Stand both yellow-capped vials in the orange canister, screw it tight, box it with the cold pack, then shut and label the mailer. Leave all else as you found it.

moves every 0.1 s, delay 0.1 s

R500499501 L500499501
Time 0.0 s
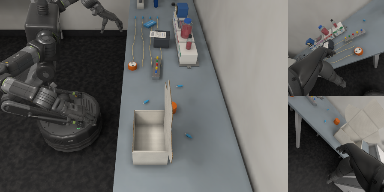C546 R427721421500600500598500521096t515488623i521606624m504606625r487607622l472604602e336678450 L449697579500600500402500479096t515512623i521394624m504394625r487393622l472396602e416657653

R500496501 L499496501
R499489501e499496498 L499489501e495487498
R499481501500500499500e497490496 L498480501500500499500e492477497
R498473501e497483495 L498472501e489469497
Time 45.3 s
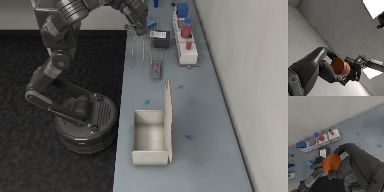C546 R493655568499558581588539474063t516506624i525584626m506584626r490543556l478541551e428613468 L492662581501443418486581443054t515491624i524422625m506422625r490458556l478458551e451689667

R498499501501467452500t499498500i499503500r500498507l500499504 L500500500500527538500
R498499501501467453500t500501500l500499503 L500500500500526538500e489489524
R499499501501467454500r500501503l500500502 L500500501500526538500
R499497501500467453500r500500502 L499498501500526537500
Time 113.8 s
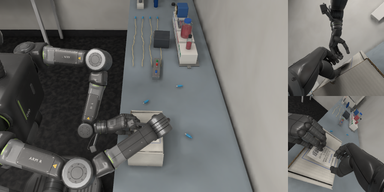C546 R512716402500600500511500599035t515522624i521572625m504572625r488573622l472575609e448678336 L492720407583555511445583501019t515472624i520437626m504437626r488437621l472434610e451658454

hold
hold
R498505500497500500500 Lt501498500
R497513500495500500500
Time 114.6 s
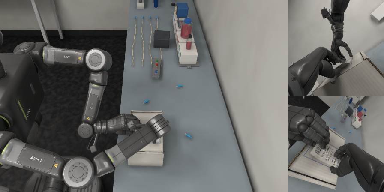C546 R512722401500600495511505599035t515522624i521572625m504572625r488573622l472575609e448680337 L492720408583555511445583501016t515469624i520437626m504437626r488437621l472434610e451658454

R499496499
R499489501500500501500i501501501
R500489512504500500500
R500496521507500499500 Lt500500499
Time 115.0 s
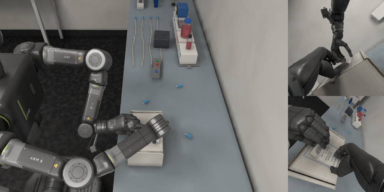C546 R512721401499600495511505599036t515522624i521573625m504572625r488573622l472575609e448679337 L492720407583555511445583501016t515469624i520437626m504437626r488437621l472434610e451658454

R499508518506500499500
R499512509
R499509502497500500500
R499502501493500500500
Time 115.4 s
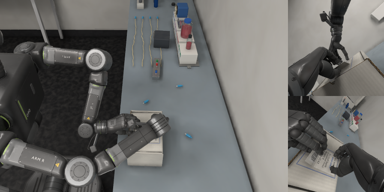C546 R512722407500600503511497599036t515522624i521573626m504572625r488573622l472575609e448682340 L492720408583555511445584501017t516469624i520437626m504437626r488437621l472434610e451658454

R499494501494500501500e504487507 Lt499499501
R497488500
R484489500503500499500i500499500
R470499500506500499500
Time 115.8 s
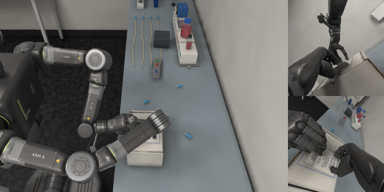C546 R511719408499600497511504599036t515522624i521573626m504573625r488573622l472575609e449679339 L492720407583555511445584501016t515468624i520437626m504437626r488437621l472434610e451658454

R474509499505500499500 Lt499501500
R488512500502500500500 L500499501500501500500t500501500
R498509502497500501500 L500499502500507500500e502499512
R500504503493500501500 L499499503500513500500e503499522
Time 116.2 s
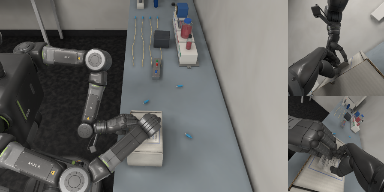C546 R504723407501600502512498599035t516522624i521572626m504573625r488573622l472575609e446684333 L492720407583555510445583502017t515469625i520437626m504437626r488437621l472434610e451658456

R500504503494500501500 L496499504500518500500e503498530
Ri500501500 L493499503500519500500e502497530
R499504499i499503500 L489500502500517500500e501501528
Rm500503501 L485499501499514500500e501503529
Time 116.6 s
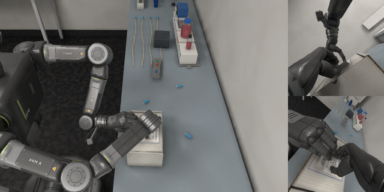C546 R504722408500600497512503599033t515522624i521570625m504570624r488573622l472575609e447682335 L491720408584555493447583513017t515469625i520437626m504437626r488437621l472434610e452657465

Ri499504501m500503502 L478497502499510500500e500509527
L470495502500507500500e499515526
Ri500504501m500503502 L461489502e498522524
L457484502e497526522
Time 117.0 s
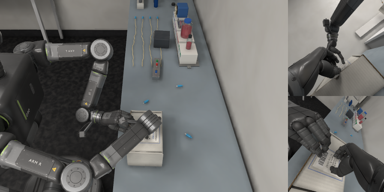C546 R504722408500600497512503599034t515522624i521571625m504571625r488573622l472575609e447682334 L483719407581555480449583521017t515469625i520437626m504437626r488437621l472434610e452660475

L470487502e498518515
Rm499504502 L488494502
Ri501504501
hold
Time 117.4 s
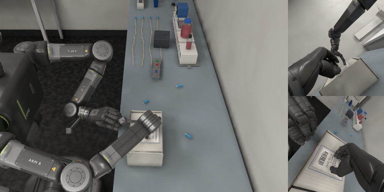C546 R504722408500600497512503599035t515522624i521572625m504571625r488573622l472575609e447682334 L471715408581555480449583522017t515469625i520437626m504437626r488437621l472434610e451667481

hold
Rm500504502
hold
Rm500505502 L499500501
hold
Ri500503500
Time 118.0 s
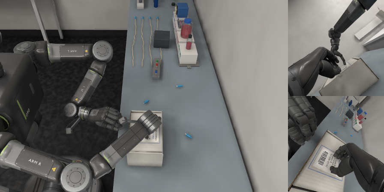C546 R504722408500600497512503599035t515522624i521573626m504572625r488573622l472575609e447682334 L471715408581555480449583522017t515469625i520437626m504437626r488437621l472434610e451667481

L500499501
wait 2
R499496500 L495496505498499498500t500505500i501495500m500495500r500495500l500496500e498509507
R496489500i499501500m500506502 L490492510497497497500t500510500i501490500m500490500r500489500l501490500e496517513
R478491501503500500500i499499500 L484486516496496497500t500515500i500485500m500486500r500485500l500487500e494521520
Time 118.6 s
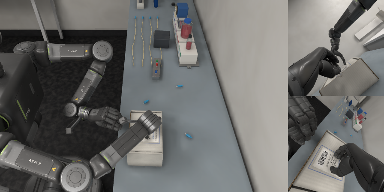C546 R504722408500600497512503599037t515522624i521575626m504573626r488573622l472575609e447682334 L470715409582554479450584521019t515470625i521436626m504436626r488436621l472433610e451668482

R460499501506501499500i500498500m500498499 L480479518t500517500i500483500m500484500r500484500l500485500e492517525
R465509499505501499500i500498500m500496499 L478478519501501500500m500488500r500489500l501490500e491507533
R484511500m500496499 L481480517504504503500r500494500l501494499e489497535
R498510502497500501500i500499500m500498499 L490488512503504503500l500497499e492494525
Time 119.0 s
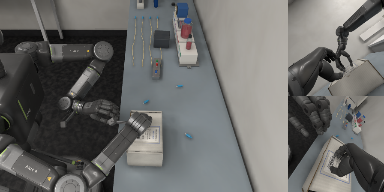C546 R492722408501600502513498599037t515522624i521573626m504574626r488573622l472575609e442686325 L462707416583552480451585519057t515489625i521417626m504417626r487417621l473415610e446674496

R501504503493500502500
R500496501 L500500501
R501489497
R508489486499500500500
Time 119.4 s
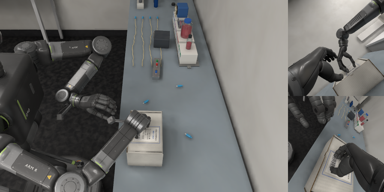C546 R492722408499600496513504599036t515521624i521572625m504572625r488573622l472575609e444684327 L461705419581555479449583521060t515491625i521416626m504416626r487416621l472413609e445673499

R515496478498500500500
R512507481
R505512492
R500509499
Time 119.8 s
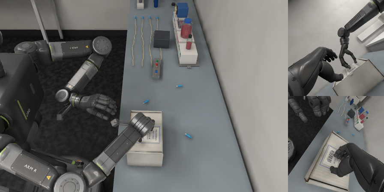C546 R497721402499600495513505599036t515521624i521572625m504572625r488573622l472575609e444683326 L461705418581554479449584522060t515491625i521416626m504416626r487416621l472413609e445673498

R499504500
R499493500e501493499
R498480499t500497500i500505500m500505501r500503500l500503500
R496464494t500491500i500511500m500511500r500509500l500509500
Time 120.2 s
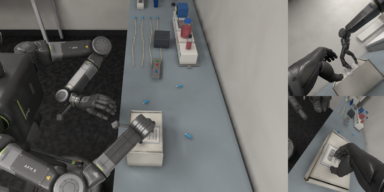C546 R497721402499600495513505599036t515521624i521572625m504572625r488573622l472575609e444681326 L461705418581555479449584521060t515491625i521416626m504416626r487416621l472413609e445673498

R490459488t500488500i500512500m500512500r500512500l501511500
R483463476i500508500m500508500
R477473467i500503500m500503500
R474483460
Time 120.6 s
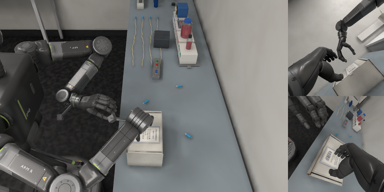C546 R494708397500600495513505599058t515511624i521584625m504584625r487584622l473586609e443677321 L461705418581555479449584521060t515491625i521416626m504416626r487416621l472413609e445673498

R473487460e476496463
R473488459e473494463
R474488461
R483492475
